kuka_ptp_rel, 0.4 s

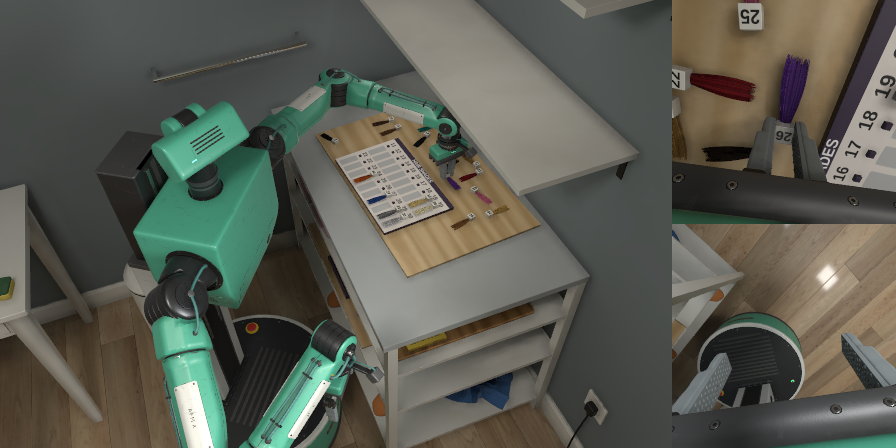R joints 47 51 -42 132 77 -116 67, 425 -253 104, 1 -1 -100, -1 -100 1, 110. L joints 54 77 -58 91 82 -86 -35, 530 582 37, 1 0 -100, -73 -69 -1, 17. Torso joints 547. Base. Camera 689 -875 1389, -24 64 -73, 96 28 -7

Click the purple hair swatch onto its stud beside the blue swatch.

R: PTP_REL {A1 0.00, A2 0.01, A3 0.02, A4 0.05, A5 0.02, A6 -0.01, A7 0.04}
L: PTP_REL {A1 0.08, A2 4.08, A3 1.18, A4 6.48, A5 2.26, A6 -1.35, A7 -9.77}
L: GRIP(0.3)
